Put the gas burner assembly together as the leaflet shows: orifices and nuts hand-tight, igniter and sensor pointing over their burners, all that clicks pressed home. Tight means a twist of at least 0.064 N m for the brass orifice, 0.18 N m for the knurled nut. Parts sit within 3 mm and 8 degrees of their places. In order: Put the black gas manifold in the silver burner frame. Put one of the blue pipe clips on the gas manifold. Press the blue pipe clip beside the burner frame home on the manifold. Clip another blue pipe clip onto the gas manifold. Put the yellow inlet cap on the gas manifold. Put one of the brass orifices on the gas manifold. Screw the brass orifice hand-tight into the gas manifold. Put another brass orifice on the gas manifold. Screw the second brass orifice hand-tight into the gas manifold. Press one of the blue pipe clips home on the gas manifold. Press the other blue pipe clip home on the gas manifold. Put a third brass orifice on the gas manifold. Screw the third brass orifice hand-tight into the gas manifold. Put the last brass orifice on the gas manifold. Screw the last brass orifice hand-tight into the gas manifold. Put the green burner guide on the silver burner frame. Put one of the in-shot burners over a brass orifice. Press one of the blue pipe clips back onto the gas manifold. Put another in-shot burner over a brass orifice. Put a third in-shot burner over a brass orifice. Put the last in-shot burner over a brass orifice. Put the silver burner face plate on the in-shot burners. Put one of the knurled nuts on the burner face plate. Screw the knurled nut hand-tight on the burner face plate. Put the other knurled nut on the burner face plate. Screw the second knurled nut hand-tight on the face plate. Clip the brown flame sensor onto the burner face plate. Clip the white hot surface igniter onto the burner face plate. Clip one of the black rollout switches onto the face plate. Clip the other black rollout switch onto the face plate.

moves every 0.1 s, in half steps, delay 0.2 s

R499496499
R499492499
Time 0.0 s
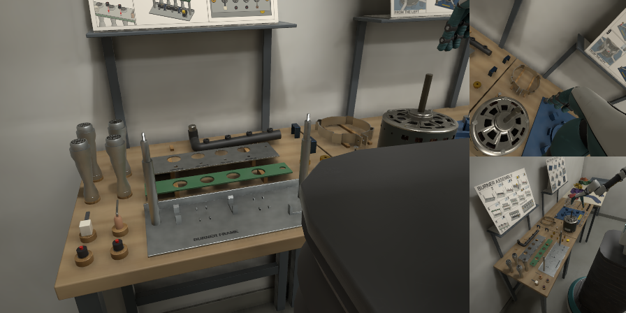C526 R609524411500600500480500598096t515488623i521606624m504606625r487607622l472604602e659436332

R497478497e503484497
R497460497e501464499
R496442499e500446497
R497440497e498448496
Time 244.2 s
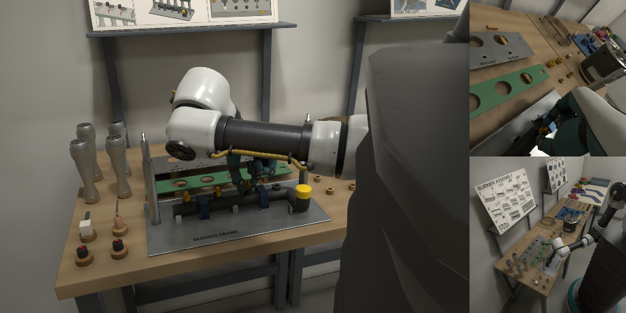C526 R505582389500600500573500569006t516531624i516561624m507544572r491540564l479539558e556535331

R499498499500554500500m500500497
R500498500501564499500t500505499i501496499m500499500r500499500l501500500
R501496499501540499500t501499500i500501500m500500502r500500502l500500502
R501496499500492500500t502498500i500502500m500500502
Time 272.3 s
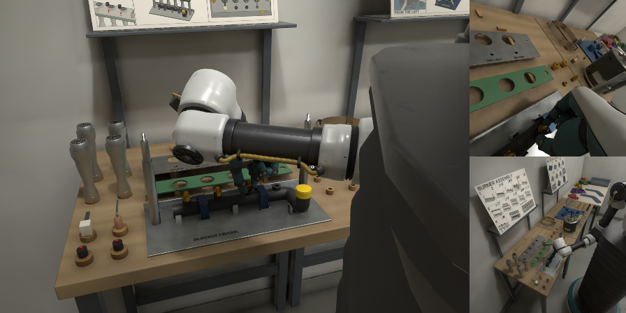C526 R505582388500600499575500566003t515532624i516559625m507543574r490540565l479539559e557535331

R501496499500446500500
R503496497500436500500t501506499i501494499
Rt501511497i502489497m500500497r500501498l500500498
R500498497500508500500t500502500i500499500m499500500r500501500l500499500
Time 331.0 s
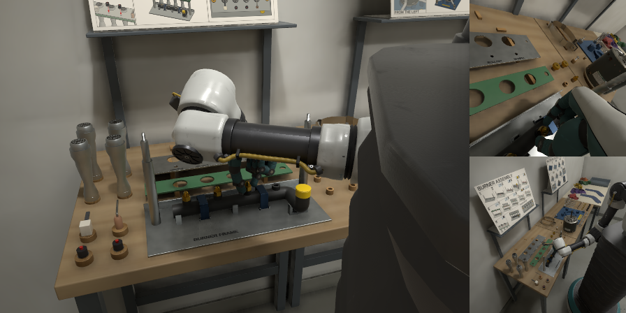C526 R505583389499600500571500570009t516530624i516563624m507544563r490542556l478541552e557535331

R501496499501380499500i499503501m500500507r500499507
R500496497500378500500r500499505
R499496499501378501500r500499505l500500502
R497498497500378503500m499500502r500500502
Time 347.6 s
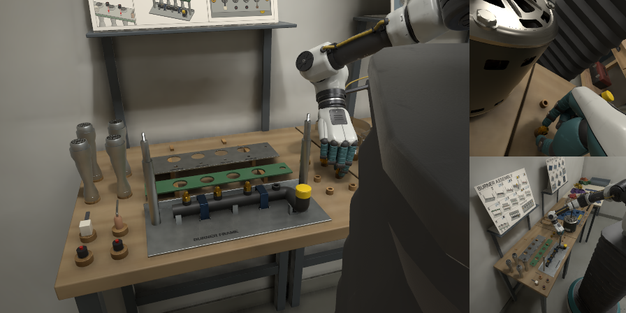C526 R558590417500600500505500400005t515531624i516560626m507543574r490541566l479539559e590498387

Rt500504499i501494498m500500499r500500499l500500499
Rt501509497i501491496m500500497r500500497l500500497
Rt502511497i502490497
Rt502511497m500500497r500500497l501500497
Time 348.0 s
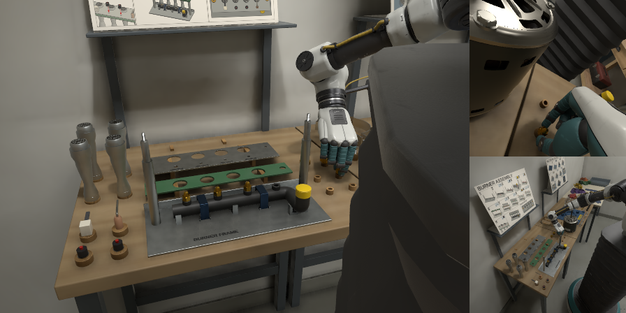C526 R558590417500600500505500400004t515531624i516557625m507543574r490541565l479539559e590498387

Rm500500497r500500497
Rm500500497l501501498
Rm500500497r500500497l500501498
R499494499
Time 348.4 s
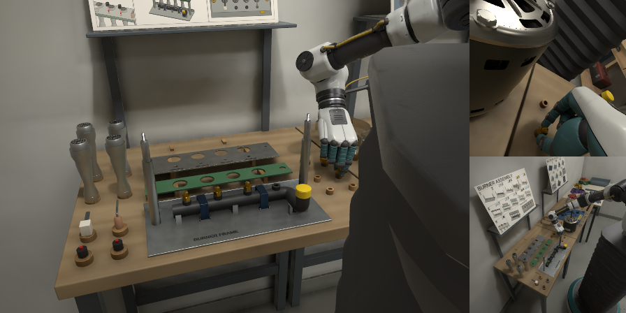C526 R558590417500600500505500400002t515533624i517557625m507544570r490541561l479540555e590498387

R496480496m500500497r500501497l500500498
R487464493
R459462485m500500497r500501498l500501498
R433468480500502500500
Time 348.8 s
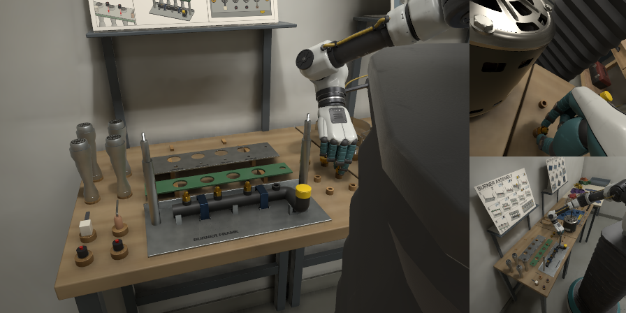C526 R558589417500600500505500400003t515533624i517557625m507544566r490541558l479540553e590497387

R423472485
R436470494t503510497m500501498r499501499
R460476498
hold
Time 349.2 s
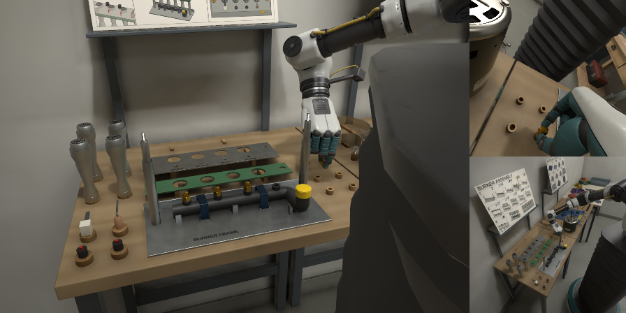C526 R546583415500600500504500400003t515533624i517557625m507544564r490542557l478541551e589495389

hold
hold
hold
B500500501
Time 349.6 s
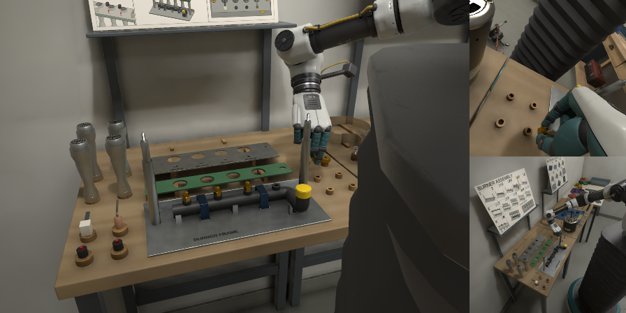C526 R543581415500600500504500400003t516533624i517557625m507545562r489542556l478542551e587496389

B500500510
B500500525
B500500535
B500500532
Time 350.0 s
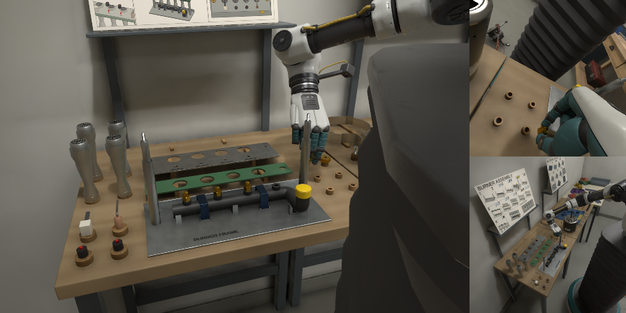C526 R541581415500600500506500400003t516533624i517557625m507545562r489542556l478542551e586496389

B500500518
hold
hold
hold
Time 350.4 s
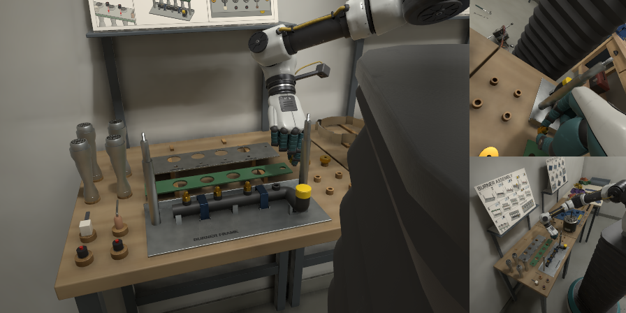C526 R530581414500600500513500401003t516533624i517557625m507545562r489542556l478542551e577496392

hold
hold
hold
R480488486500502500500
R463478475500504500500
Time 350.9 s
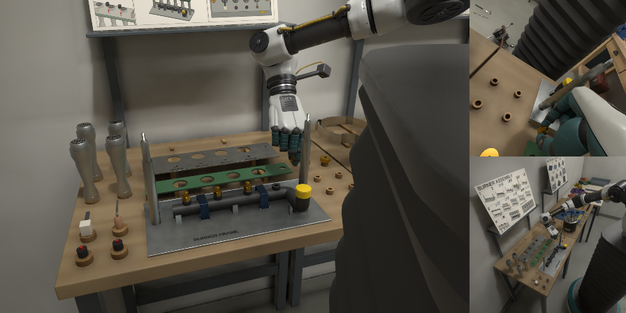C526 R531581414500600500513500401003t516533624i517557625m507545562r489542556l478542551e577496392

R454476459500506500500
R459480447
R467486430500504500500
R476492421
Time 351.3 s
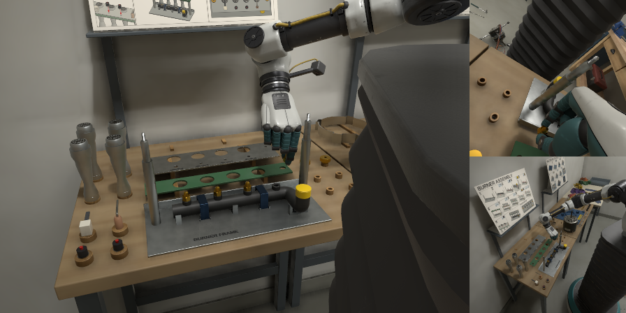C526 R526579411500600500511500401003t516533624i517557625m507545562r489542556l478542551e577496392

R481498427
R485502441
R489502465
hold
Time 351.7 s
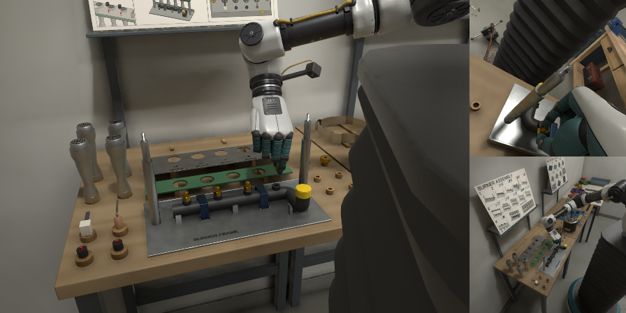C526 R520577396500600501509501400003t516533624i517557625m507545562r489542556l478542551e580497391

hold
hold
hold
hold
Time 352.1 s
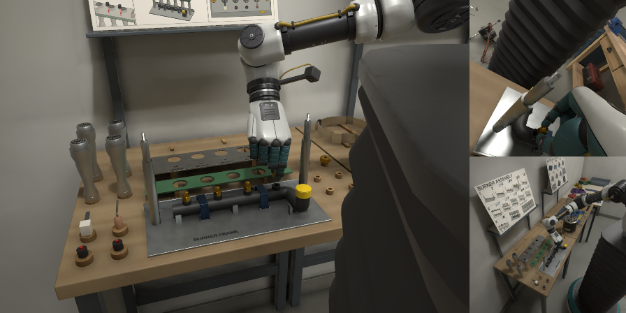C526 R519578392500600500509500400003t516533624i517557625m507545562r489542556l478542551e580499389

R500498497
R500502497499500499500
R500506497
R499508499
R499508499
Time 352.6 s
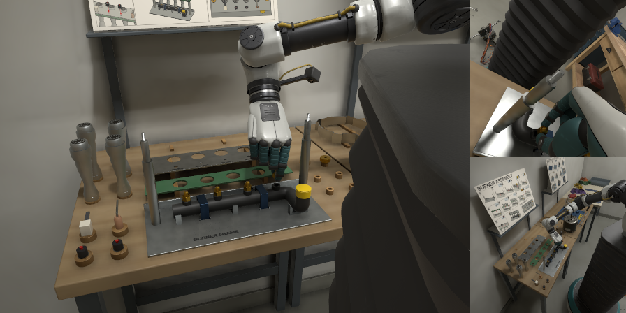C526 R519578392501600500509500400003t516533624i517557625m507545562r489542556l478542551e580499389

R499506499499500499500
R499504499
R499504499
R499504499
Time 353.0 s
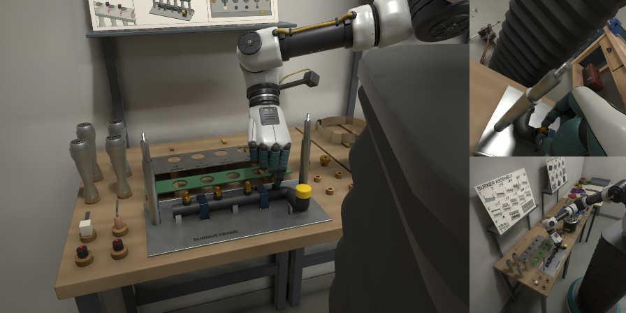C526 R519580392501600499509499400003t516533624i517557625m507545562r489542556l478542551e579502387

R500504497
hold
hold
hold
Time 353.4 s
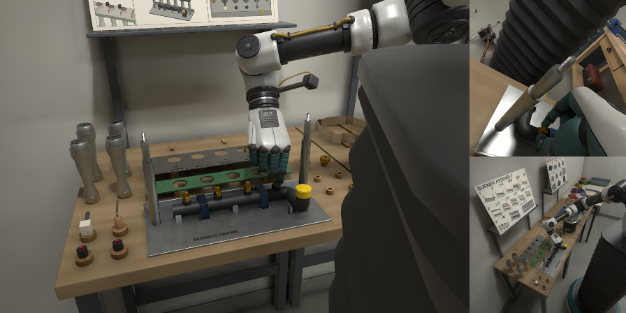C526 R519582392501600499509498400003t516533624i517557625m507545562r489542556l478542551e578504386

R501498499501508501500
R501498499503520503500
R501498499503550503500
R501498499501580501500
R500496500500596500500
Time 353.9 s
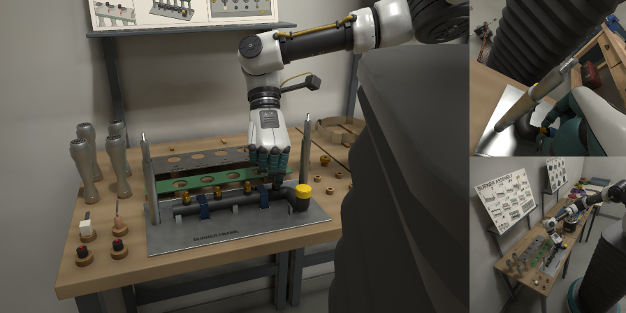C526 R519582392500600499504499400003t516533624i517557625m507545562r489542556l478542551e580502387

R500496500500596500500t503508498i500492497
R499496499500566500500t502503499i500496499
R500496497500528500500t500499500i501500500
R500498497499478501500t500497500i501502500
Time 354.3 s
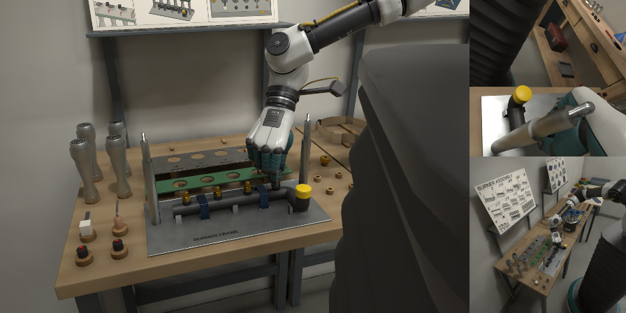C526 R519582392500600500450500413003t515533624i516557625m507545562r489542556l478542551e587484395

R500498497500440500500t500497500i500502500
R499498499500414500500
R499496499500402500500t500501500
R499496499500396500500i499503500m500500501r500500501l500500501
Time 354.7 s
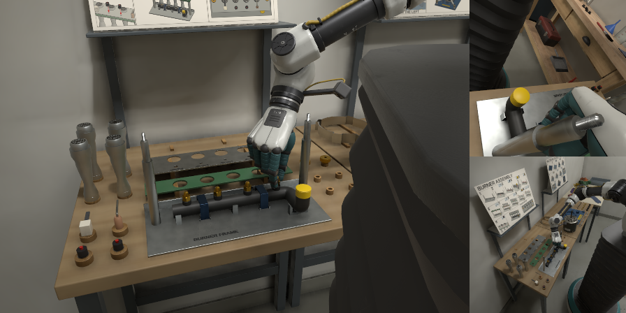C526 R519582392500600500454499411007t515530624i517560626m507545562r489542556l478542551e587485395

R500496497501388499500
R500498497501386499500t500502501i500498500m500499509r501498508l501498507
R499496499501418499500t500503501m499499511r501498509l501497508
R499496499501464499500t500504501r500499507
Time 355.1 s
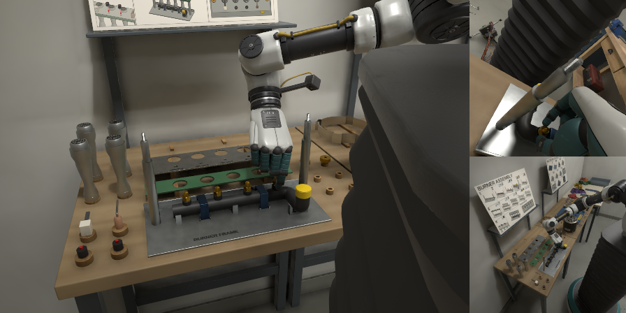C526 R519582392499600499520500402007t515531624i516562626m507545563r490542557l478542552e578505385

R501498499503528497500t500503499i500496499r500500502l500500502
R501500499501580499500t500503499i500499499m500500501r500500501
R501498499501608499500t500503499
R500496500500612500500t501504499
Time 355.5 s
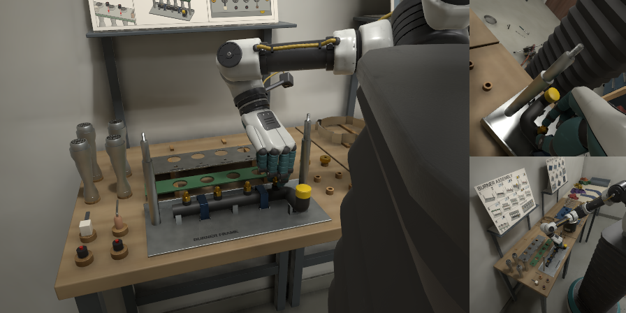C526 R519582392499600500548500412004t515532625i516559626m506544574r490540566l479539559e572512380

R499496499499608501500t501504499i500496499
R497496497499604501500t502508498i501492498m500500498r500500498l500500498
R497496497499594501500
R497496497499562501500t501503499i501498499m500500499r500500499l500500499
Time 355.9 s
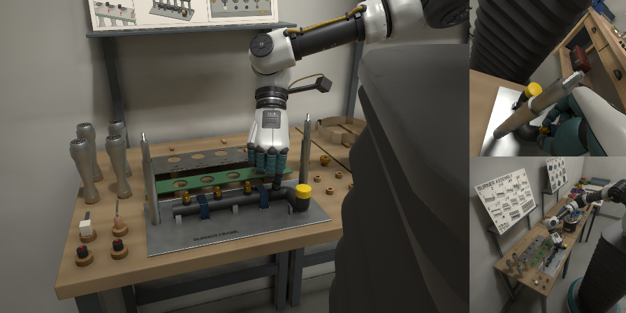C526 R519582392500600500479500402003t514533624i516559625m506544574r490540566l479539559e584494391

R499494499t500499500i500502500m500500502r500500502l500500501
Rt500497500i499504500r500500502
Rm500500501l500500501
hold
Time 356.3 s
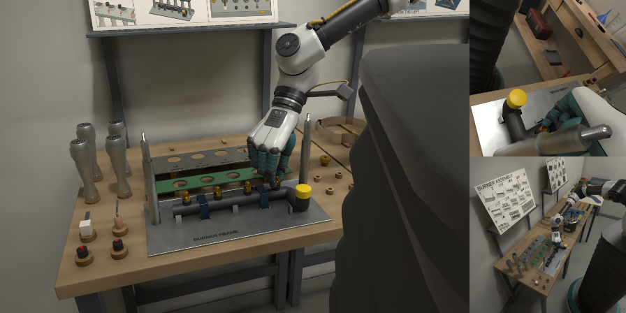C526 R519582392500600500439500421004t514532624i516559625m506544573r490540565l478539558e588480397

hold
Rt501500500i500501500
R500498497501484499500i500502500
R500498497501452499500l501500501
R498498496500424500500
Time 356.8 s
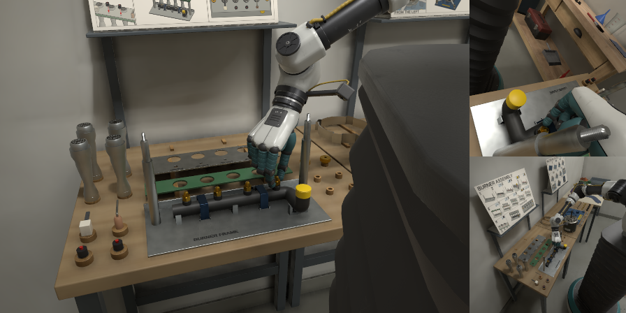C526 R519582392499600500439499421007t514530624i515562625m506544574r490540566l478539559e587479397

R498498496500408500500
R500498497500400500500
R499496499501392499500
R499496499501384499500
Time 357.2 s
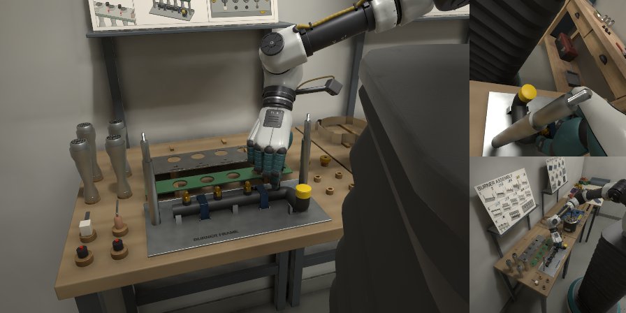C526 R519582392499600500470500405008t515530624i516563625m506544574r490540567l479539560e585493391

R499496499501400499500i500496500
R500498497500442497500
R501498499500502497500i500496500
R501498499501562499500t500505499i500498499r500500499l500500499
